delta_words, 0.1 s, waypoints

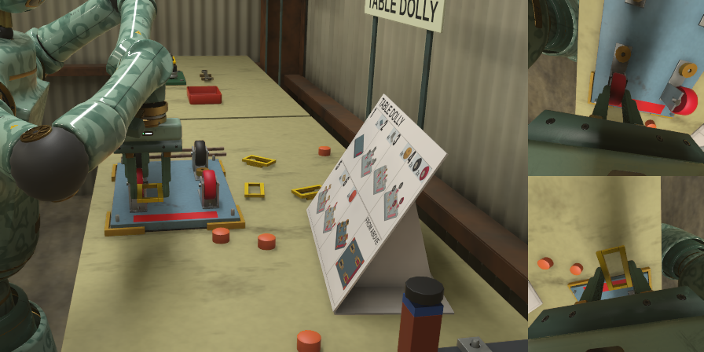R -189 380 1010, 0 100 0, -98 0 -18, 42. L -242 398 1165, 0 100 0, 98 0 18, 22. Base. Camera 495, 1 33 94, 100 -2 0

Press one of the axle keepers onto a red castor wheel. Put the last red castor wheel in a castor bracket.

R right 0 cw 1 close 10 L down 4 tipnear 1 ccw 1 close 22 B500499500
